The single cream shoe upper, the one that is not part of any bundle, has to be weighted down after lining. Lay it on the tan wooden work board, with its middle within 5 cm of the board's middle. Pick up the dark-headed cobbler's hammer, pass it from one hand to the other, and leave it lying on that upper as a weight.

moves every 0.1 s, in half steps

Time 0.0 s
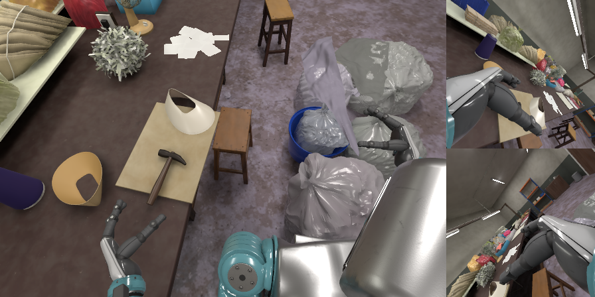C560 R593636336410494544544496590096t515488623i521606624m504606625e652698258 L446629279534516592593484468096t515512623i521394624m504394625e488671191

hold
L497506515498510510500t500494501i500506501m500506500
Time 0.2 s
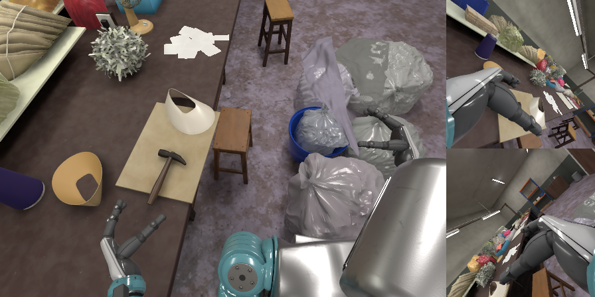C560 R593636336410494544544496590096t515488623i521606624m504606625e652698258 L446630280535517592593485467096t515512623i521395624m504394625e488671191

L493516538496526527500t500489501i500511501m500512500
L488524554495536538500t500489501i500512501m500512500
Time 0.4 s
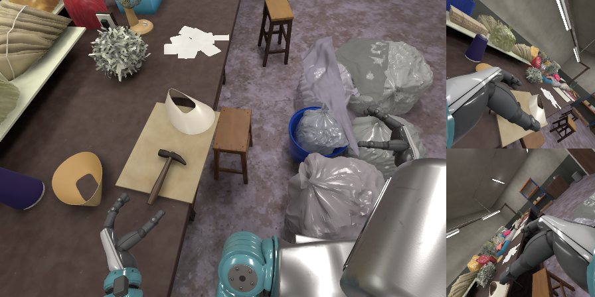C560 R593636336410494544544496590096t515488623i521606624m504606625e652698258 L445632284543523587590495457086t515504624i521403626m504402625e483673193

L489526559495538541500t500488500i500512500m500512500
L492526559494538539500t500488500i500511500m500512500
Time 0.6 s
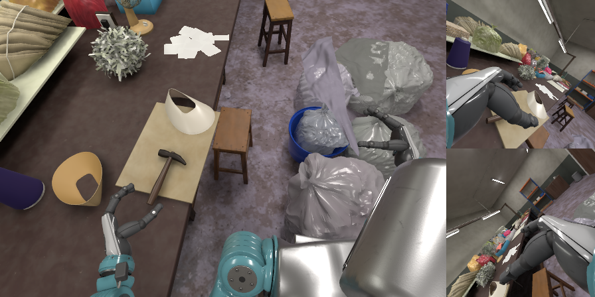C560 R593636336410494544544496590096t515488623i521606624m504606625e652698258 L445635290551531580583507445073t515497624i521410626m504409625e475675198

L492526559494538539500t500488500i500511500m500512500
L492524559494538542500t500493500i500506500
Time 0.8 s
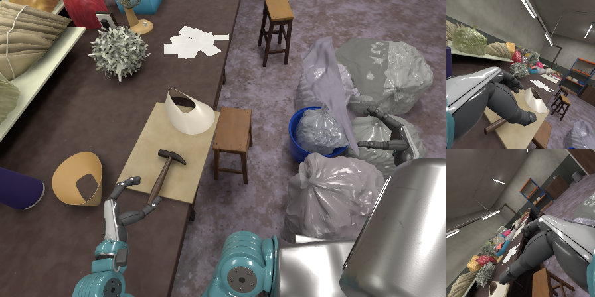C560 R593636336410494544544496590096t515488623i521606624m504606625e652698258 L444638296557541572573516433058t515490624i521417626m504417625e467675203

L492524559494538542500t500491500i500505500m500502500
L493524560495536541500t500499500i500502500m500502500
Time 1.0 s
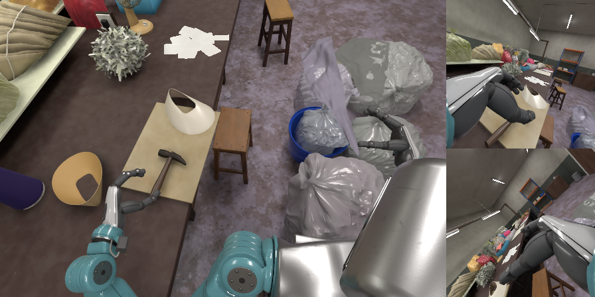C560 R593636336410494544544496590096t515488623i521606624m504606625e652698258 L443641302559551562559525423052t515486624i521419626m504418625e460674209

L493526560494536539500t500497500i500504500m500504500
L493526560492538540500t500493499i500506499
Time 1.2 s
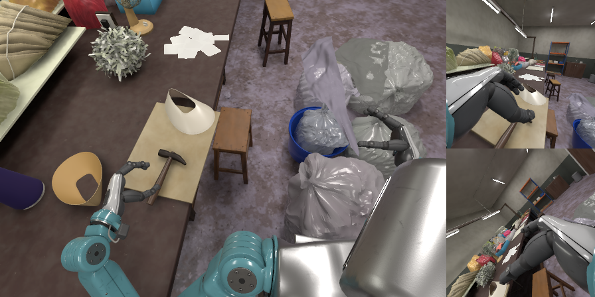C560 R593636336410494544544496590096t515488623i521606624m504606625e652698258 L442644308559561553544530416050t515486624i521421626m504421625e453672215

L495524559494538542500t501481497i500513498m500507499
L495524559495538541500t500498500i500502500m500501500
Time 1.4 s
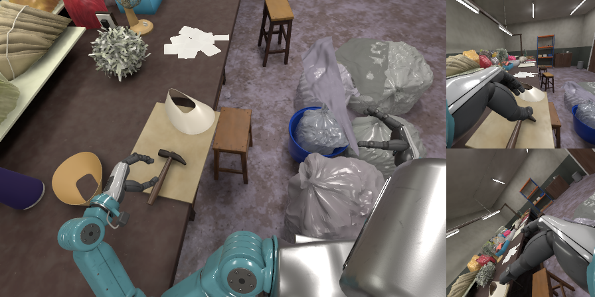C560 R593636336410494544544496590096t515488623i521606624m504606625e652698258 L442646312557569545531533411039t515479624i521426625m504423625e447669221

L496524558495538541500t500505501i500496501
L496526558495538541500
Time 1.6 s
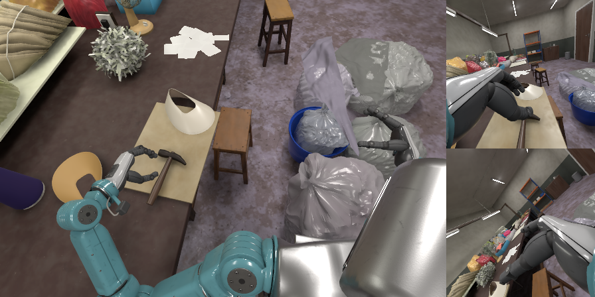C560 R593636336410494544544496590096t515488623i521606624m504606625e652698258 L441650320550580534508534406042t515481624i521424625m504423625e441666228

L496526558495538541500
L498526559495538541500
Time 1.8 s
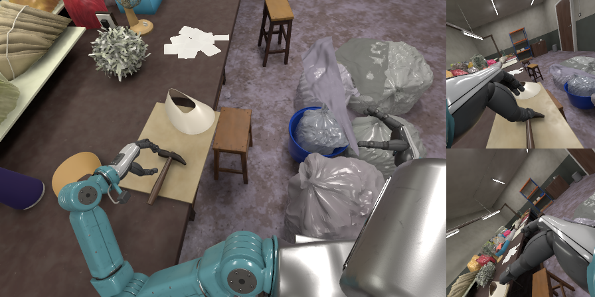C560 R593636336410494544544496590096t515488623i521606624m504606625e652698258 L440653326542587525490532406046t515483625i521423626m504423625e437661234

L498526559494538542500
L498526559494536542500
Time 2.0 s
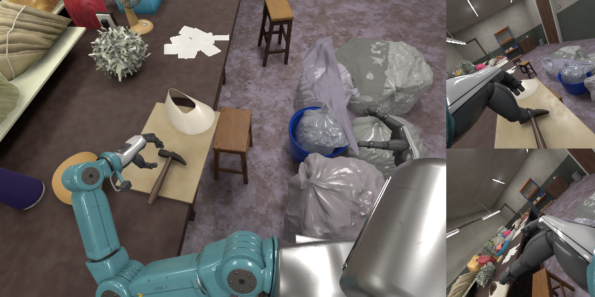C560 R593636336410494544544496590096t515488623i521606624m504606625e652698258 L439656332532593518472527408046t515483625i521422626m504423625e433656241

L498526557495536541500
L498526557495538541500
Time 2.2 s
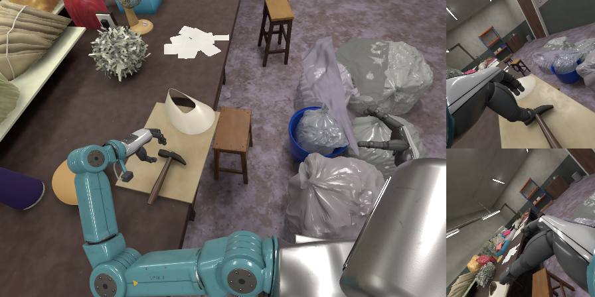C560 R593636336410494544544496590096t515488623i521606624m504606625e652698258 L439659337520597512457520412046t515483625i521422626m504423625e431651248

L498528557495538541500
L501528557495538541500
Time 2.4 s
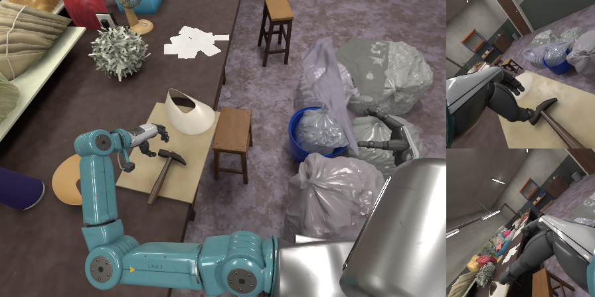C560 R593636336410494544544496590096t515488623i521606624m504606625e652698258 L438662343507599508442511419046t515483625i521422626m504423625e430645255

L501528557495538541500
L501520541496528529500
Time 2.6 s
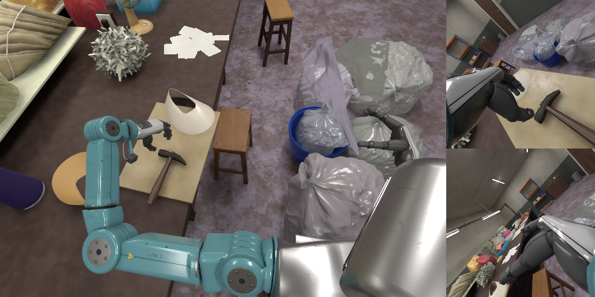C560 R593636336410494544544496590096t515488623i521606624m504606625e652698258 L438665349494600506431500428046t515483625i521422626m504422625e429640262

L500510518499512514500
hold
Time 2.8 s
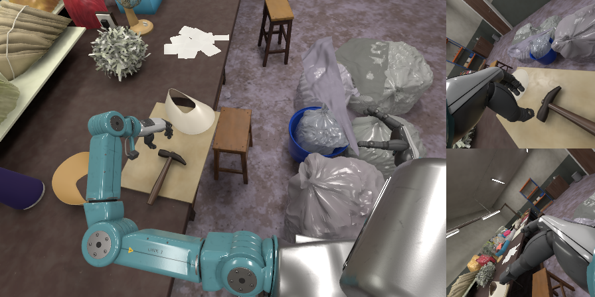C560 R593636336410494544544496590096t515488623i521606624m504606625e652698258 L437666350491599506429497430046t515483625i521422626m504422625e430637265

L500500500
L500500500500500500500
L500500500
R500502500 L500502500
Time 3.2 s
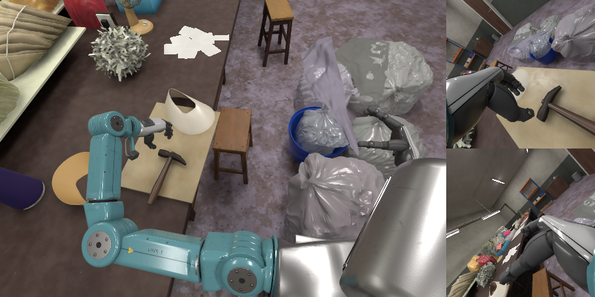C560 R593636336410494544544496590096t515488623i521606624m504606625e652698258 L437666350491599506429497430046t515483625i521422626m504422625e430637265

R501516504e453532500 L501514502e502520506
R502542512496500501500e436558502 L500532503498500501500e504554515
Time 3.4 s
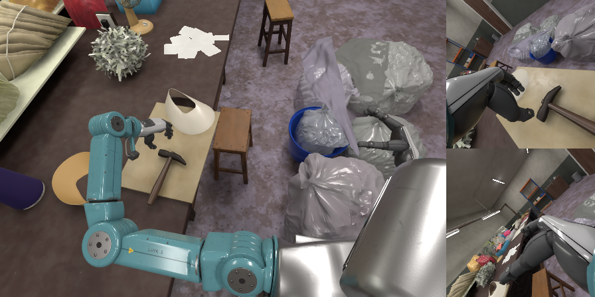C560 R593636336410494544544495590096t515488623i521606624m504606625e649701257 L437666350491599506429497430046t515483625i521422626m504422625e430639265

R501568520493500501500e459564501 L500548503e508580519
R504578523493500501500e490556498 L503550503e510590521
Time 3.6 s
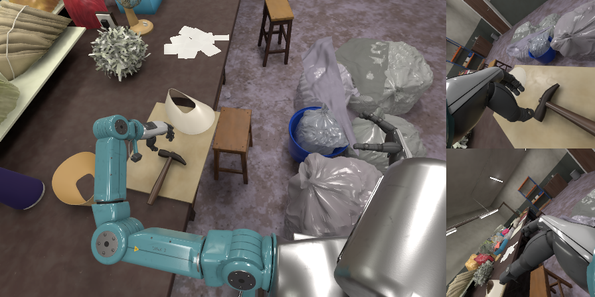C560 R593642338410495544544497590096t515488623i521606624m504606625e644707257 L437671350490599505429497429046t515484625i521422626m504422625e430647267

R505574519491500502500e500552497 L502546499e512592521
R503562516e501548504 L500538500e512586524
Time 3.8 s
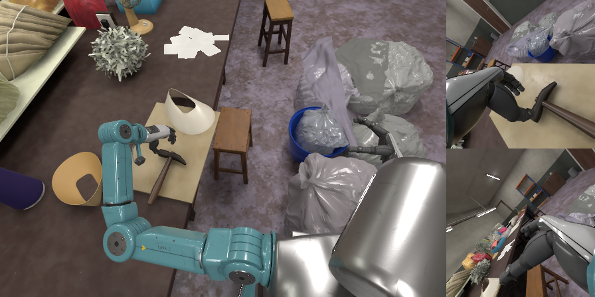C560 R593650340410496544544500590096t515488623i521606624m504606625e643713257 L438676351490599505429497430046t515484625i521422626m504422625e431657269

R501538510496500501500e500536513 L499520498502500499500e512570524
R500512503e499516511 L500504497e509540516
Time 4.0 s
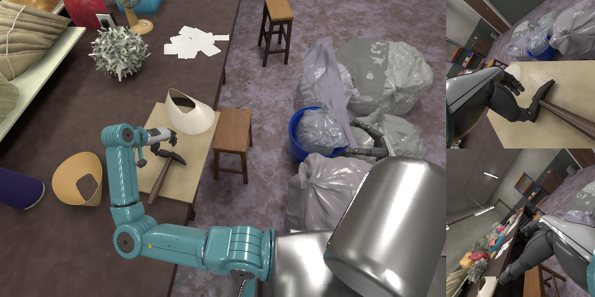C560 R594657342410496544544503590096t515488623i521606624m504606625e643717258 L437680351490599506429497429046t515484625i521422626m504422625e433665272

Le504512507
hold
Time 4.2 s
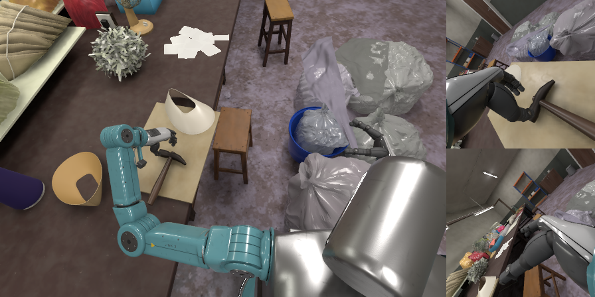C560 R593656341410496544544503590096t515488623i521606624m504606625e643718259 L437679350491599506429498429046t515484625i521422626m504422625e433666273

hold
hold
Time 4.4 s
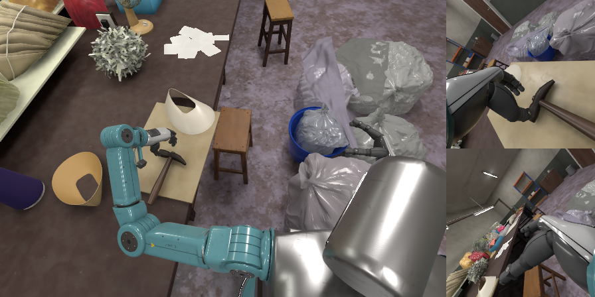C560 R593657342410497544544503590096t515488623i521606624m504606625e643718259 L437680350491599506429497429046t515484625i521422626m504422625e433666273

L503522497
L506544498
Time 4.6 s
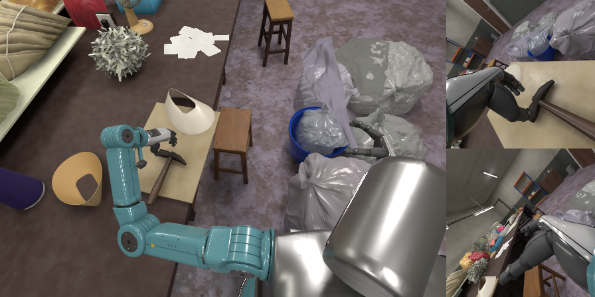C560 R594657342410497544544503590096t515488623i521606624m504606625e643718259 L438681350490599506429497429046t515484625i521422626m504422625e434667273

L504550499
L503540500
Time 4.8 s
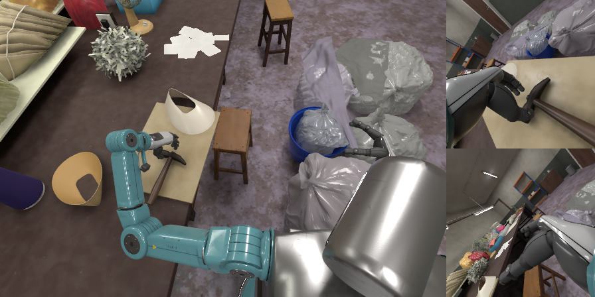C560 R593657342410497544544503590096t515488623i521606624m504606625e643718259 L438686350490599506429497429046t515484625i521422626m504422625e434671271

L502532499
L502528499
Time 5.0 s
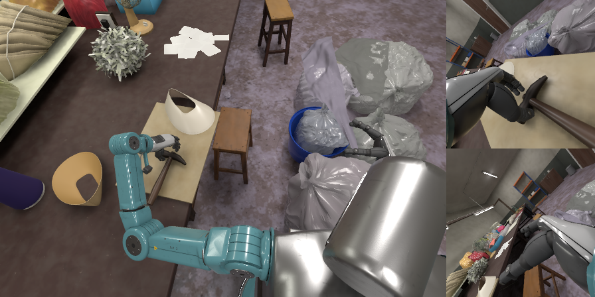C560 R593657342410497544544503590096t515488623i521606624m504606625e643718259 L438690350491599506429497429046t515484625i521422626m504422625e435673270

L500524500
L500518500
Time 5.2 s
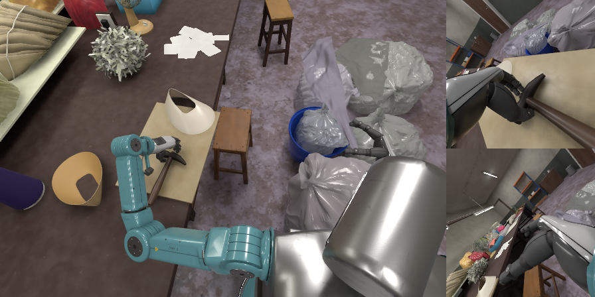C560 R593657342410497544544503590096t515488623i521606624m504606625e643718259 L438692350490599506429497429046t515484625i521422626m504422625e435674270

L500510500
hold
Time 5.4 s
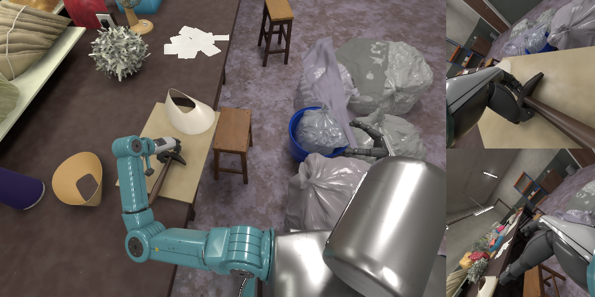C560 R593657342410497544544503590096t515488623i521606624m504606625e643718259 L438694350491599506429498429046t515484625i521422626m504422625e436675270

hold
L500496500t500494500i500506500m500505500
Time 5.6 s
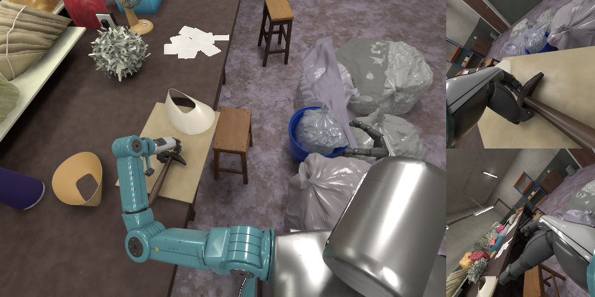C560 R593657342410497544544503590096t515488623i521606624m504606625e643718259 L438694350491599506429497429046t515483625i521423626m504423625e436675270

L500494500
Lt500494500i500506500m500505500
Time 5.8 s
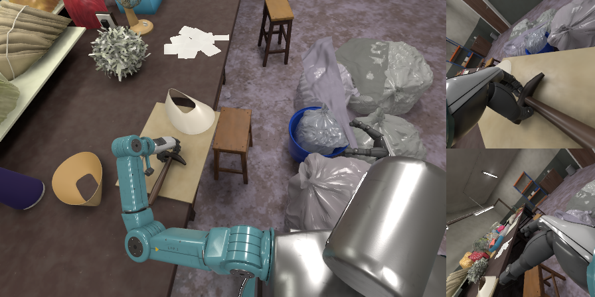C560 R594657342410497544544503590096t515488623i521606624m504606625e643718259 L438693350490599506429497429037t515479625i521427626m504427625e435674270

L500498500t500495500i500501500m500505500
Lt500495500m500505500
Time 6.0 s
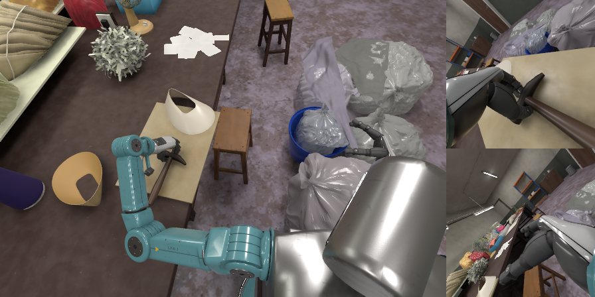C560 R593657342410497544544503590096t515488623i521606624m504606625e643718259 L438693350490599506429497429034t515477625i521427626m504429625e435674270

Lt500495500m500505500
Lt500494500m500505500
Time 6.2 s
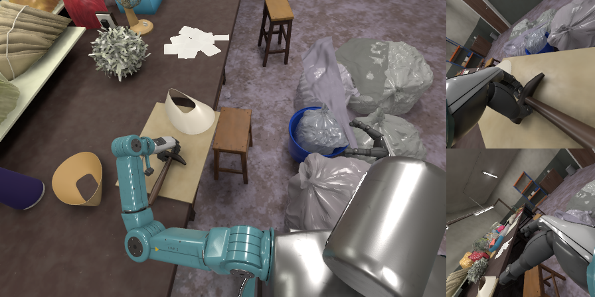C560 R593657342410497544544503590096t515488623i521606624m504606625e643718259 L438693350490599506429497429031t515476625i521426626m504432626e435674270

Lt500499500m500505500
Lt501493498i500506499m500502499
Lt502481495i500514497m500505498
Lt503470489i499520494m500508496
Lt504468488i499522494m500510496
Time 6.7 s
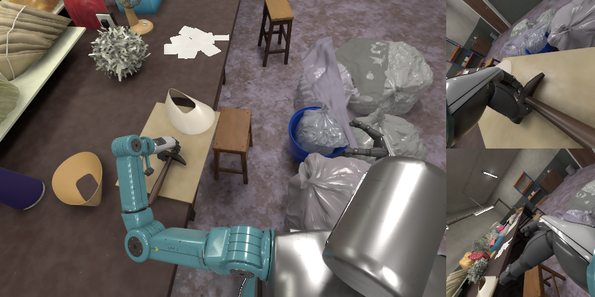C560 R593657342410497544544503590096t515488623i521606624m504606625e643718259 L438693350490599506429497429028t515474624i521428626m504434625e435674270

Lt503475492i499517496m500507497
Lt502478493i500515496
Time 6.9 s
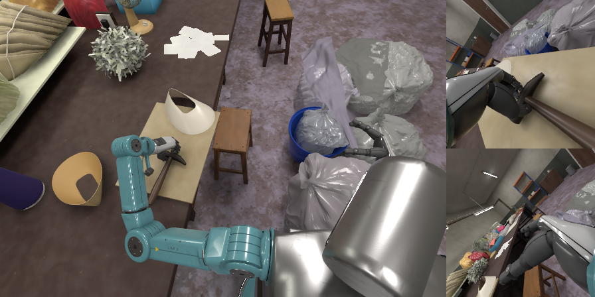C560 R593657342410497544544503590096t515488623i521606624m504606625e643718259 L438693350491599506429497429027t515473624i521428626m504434625e435674270

Lm501506498
hold
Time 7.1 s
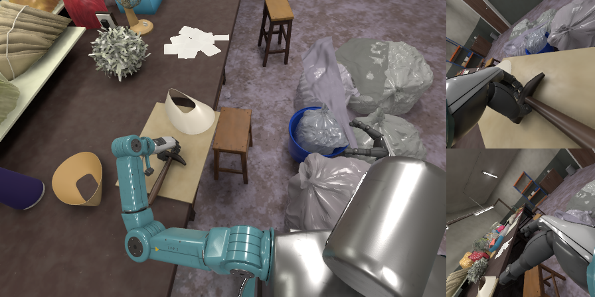C560 R593657342410497544544503590096t515488623i521606624m504606625e643718259 L438693350491599506429498429027t515473624i522428625m504434625e435674270

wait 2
Lt503476493i498516496
Lt502478493i498515496
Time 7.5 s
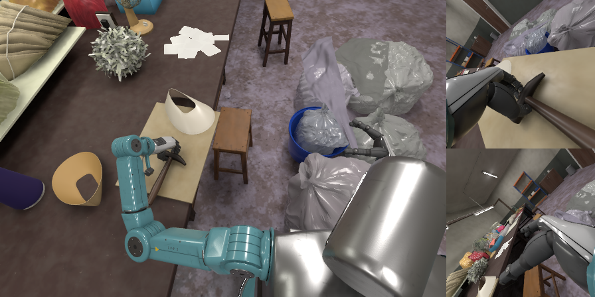C560 R593657342410497544544503590096t515488623i521606624m504606625e643718259 L438693350491599506429497429027t515473624i522428625m504434625e435674270

L502496499
hold
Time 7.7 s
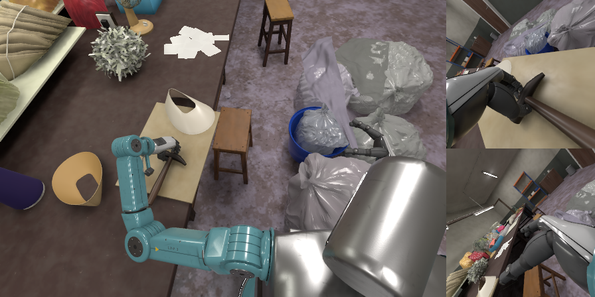C560 R593657342410497544544503590096t515488623i521606624m504606625e643718259 L438693350491599506429497429027t514473624i521428625m504434625e435674270

hold
L502482499
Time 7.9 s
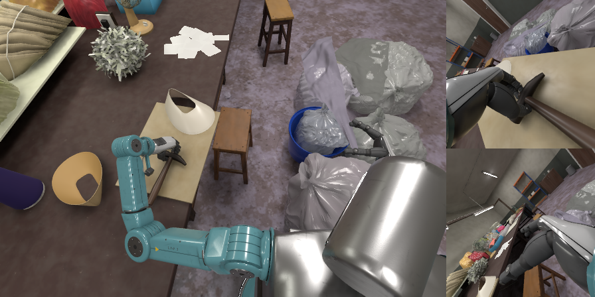C560 R593657342410497544544503590096t515488623i521606624m504606625e643718259 L439693350491599506429497429027t514473624i521428625m504434625e435674270

L502468496
L503460495500500500500
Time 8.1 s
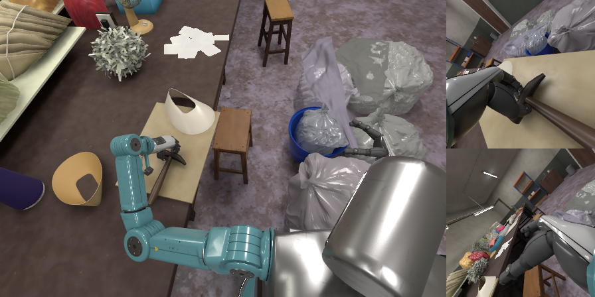C560 R593657342410497544544503590096t515488623i521606624m504606625e643718259 L439690349491599506429497429027t515474624i521428625m504434625e435673270

L505460496t503475491i500517495m500507497
L503472497t503472490i500519495m500508497
